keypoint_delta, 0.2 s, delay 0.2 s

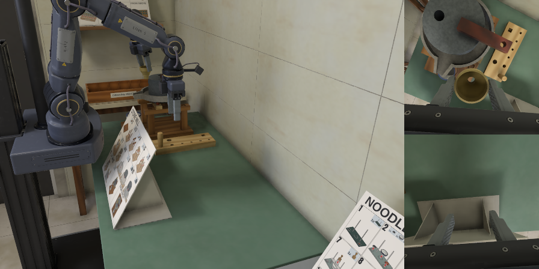R -91 404 1079, 0 100 0, 34 0 -94, 60. L -259 361 1568, 17 98 13, 64 0 -77, 55. Base. Camera 726, 0 41 91, 100 -1 0

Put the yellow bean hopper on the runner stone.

R501500500 L519493590494499502507499496 B500500500
